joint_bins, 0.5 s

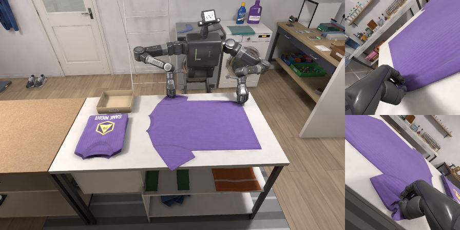R joints 97 78 -101 136 -134 61 -115, 399 -271 14, 3 0 -100, 100 9 3, 0, tips 17 46 119, 21 59 124, 4 57 123, -12 58 122, -28 60 109. L joints 63 53 -57 117 42 -80 56, 503 221 15, 3 0 -100, -100 1 -3, 0, tips 17 -45 119, 20 -60 124, 4 -60 124, -12 -59 122, -28 -61 109. Torso joints 183. Base. Camera 1691 -270 925, -76 -1 -65, 1 100 -3

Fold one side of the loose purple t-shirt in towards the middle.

128 126 129 125 130 128 127 0 129 134 125 128 123 127 129 125 127 128 126 128 128 126 128 129 126 128 124 128 129 126 0 128 125 126 128 130 127 128 131 127 128 130 128 128 130 128 128 128 128 128
